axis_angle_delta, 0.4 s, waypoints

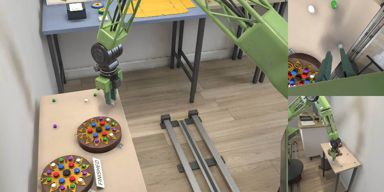R 827 -184 32, 0 1 -100, -23 -97 -1, 24. Camera 370 680 839, 27 -73 -63, -94 -34 0

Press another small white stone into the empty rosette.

position: 0.4 -1.7 -1.0; rotation: -0.08 -0.03 1.00 6.7
